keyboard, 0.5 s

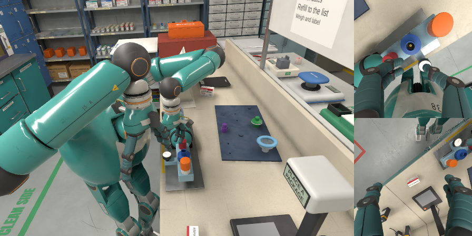R -92 369 407, 0 100 0, 51 0 86, 126, tips 0 -75 146, 12 74 147, -12 74 147. L -37 544 662, 0 100 1, -56 1 -83, 39, tips 0 29 145, 12 -27 146, -12 -27 146. Base. Camera 694, -2 54 84, 100 5 0

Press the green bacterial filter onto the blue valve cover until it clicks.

L> d95 r8 w65 x14 thumb 0 -7 -1 index 0 6 -1 middle 0 6 -1
